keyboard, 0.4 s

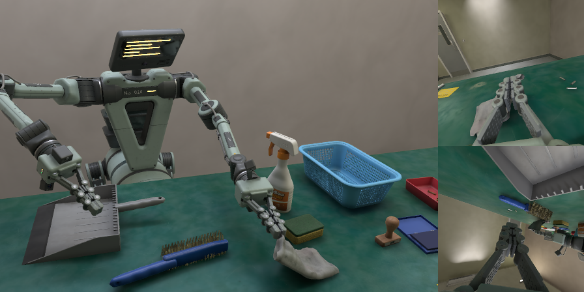R -259 461 694, 71 47 -52, 60 -1 80, 0. L 148 489 668, 31 12 -94, -95 0 -32, 2. Camera 595, 2 40 92, 100 -4 0

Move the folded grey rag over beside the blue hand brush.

L> a6 f4 s2 e1 z3
